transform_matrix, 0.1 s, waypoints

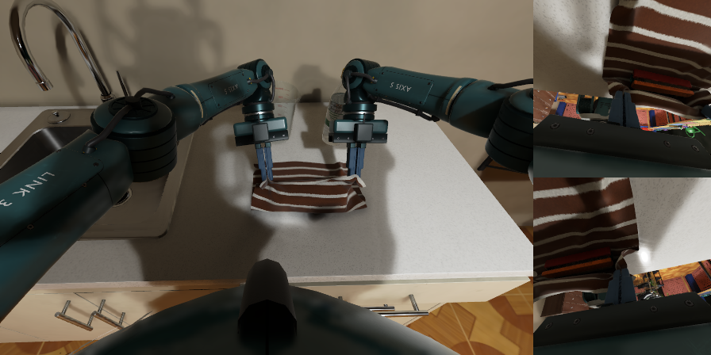R 487 -193 990, -60 1 -80, -1 -100 -1, 2. L 489 0 989, -60 -13 -79, 8 -99 11, 2. Base. Head 0 48. Camera 108 0 1404, 67 0 -74, 0 -100 0
right matrix: 0.801 -0.005 -0.599 0.487 0.000 -1.000 0.009 -0.193 -0.599 -0.007 -0.801 0.990; gripper: 0.002
left matrix: 0.794 0.076 -0.603 0.489 -0.005 -0.991 -0.132 0.000 -0.608 0.108 -0.786 0.989; gripper: 0.002
base: 0.000 0.000 0.000
head: 0.002 0.838

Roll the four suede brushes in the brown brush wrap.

right matrix: 0.837 -0.005 -0.547 0.497 0.000 -1.000 0.009 -0.193 -0.547 -0.008 -0.837 0.982; gripper: 0.003
left matrix: 0.830 0.069 -0.553 0.499 -0.005 -0.991 -0.132 0.000 -0.557 0.112 -0.823 0.981; gripper: 0.003
head: 0.007 0.822
